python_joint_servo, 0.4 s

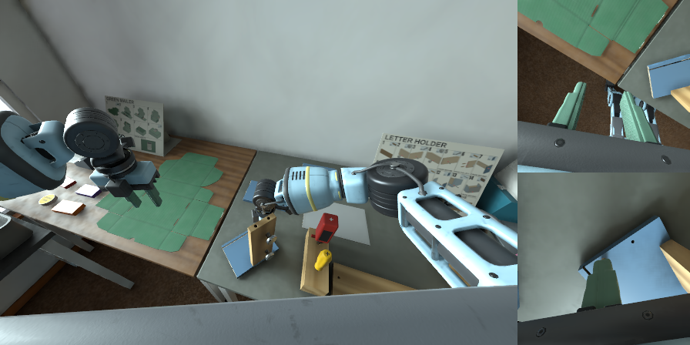R joints 90 13 -112 82 -101 65 -23, 445 -44 807, 1 0 -100, -99 -12 -1, 0. L joints 104 59 -88 117 92 -92 58, 406 274 1051, 1 0 -100, 0 -100 0, 44. Torso joints 495. Base. Head -3 45. Camera 121 -5 1423, 71 -4 -70, -5 -100 0
right.servo_j([1.565, 0.223, -1.946, 1.433, -1.765, 1.128, -0.394])
right.gripper.move(0.000)
left.servo_j([1.813, 1.025, -1.528, 2.044, 1.601, -1.614, 1.020])
left.gripper.move(0.044)
torso.move(0.495)
base.move(0.000, 0.000, 0.000)
head.move(-0.052, 0.778)

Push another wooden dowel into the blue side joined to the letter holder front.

right.servo_j([1.625, 0.258, -1.921, 1.521, -1.742, 1.174, -0.364])
left.servo_j([1.823, 1.029, -1.522, 2.054, 1.605, -1.620, 1.026])
torso.move(0.494)
base.move(0.000, 0.000, 0.001)
